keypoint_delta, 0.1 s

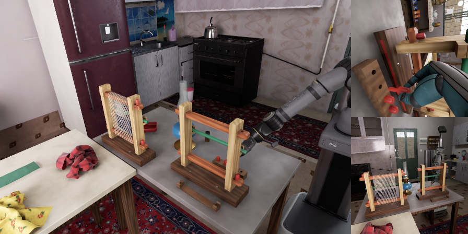R 232 638 812, -42 82 39, -68 0 -73, 4, tips 13 27 105, 13 50 106, 6 38 53. Base. Camera 1532, -2 47 88, 100 4 0

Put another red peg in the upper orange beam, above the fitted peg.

R502496499497499496503499503t501513496i502487496m500499501 B500500500
